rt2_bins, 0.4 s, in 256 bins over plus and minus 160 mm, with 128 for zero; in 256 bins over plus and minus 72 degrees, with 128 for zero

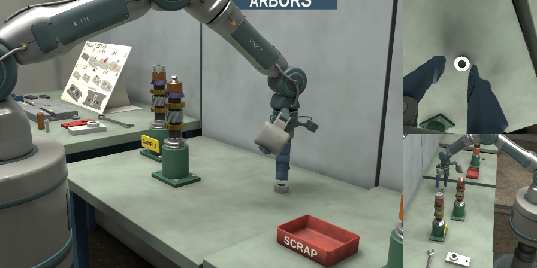R 707 -92 54, 0 0 -100, -64 -77 0, 50. Base. Camera -21 -1020 473, 45 85 -26, 88 -47 0

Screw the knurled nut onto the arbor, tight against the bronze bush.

0 128 128 103 128 128 128 113 128 128 128
